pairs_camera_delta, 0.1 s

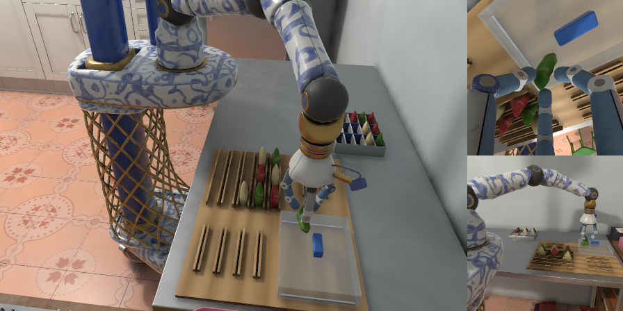R 147 109 749, -1 80 60, -93 22 -31, 26, tips 0 -21 147, 18 11 147, -18 10 147. Base. Camera 629, 2 -80 -60

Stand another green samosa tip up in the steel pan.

position x=-1 y=+0 z=-1 rotation rx=-0.4 ry=-6.0 rz=-4.5 index index_x=+0 index_y=+0 index_z=+0 middle middle_x=+0 middle_y=+0 middle_z=+0 | base forward=+0 left=+0 turn_left=+0.0
